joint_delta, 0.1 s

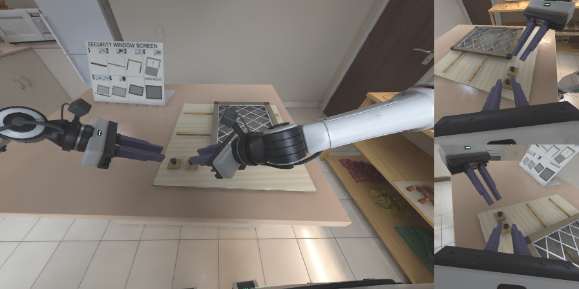R joints 106 39 -113 131 -139 38 68, 440 26 979, 47 63 -62, 80 -60 0, 27. L joints 108 69 -114 115 -53 39 -47, 460 146 981, 24 -73 -64, -95 -31 0, 27. Torso joints 344. Base. Head -5 45. Camera 151 -7 1315, 70 -6 -71, -9 -100 0

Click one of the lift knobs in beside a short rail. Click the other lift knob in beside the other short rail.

R481487503483486500503500 L488487497497495483501500 B500500500 E501500
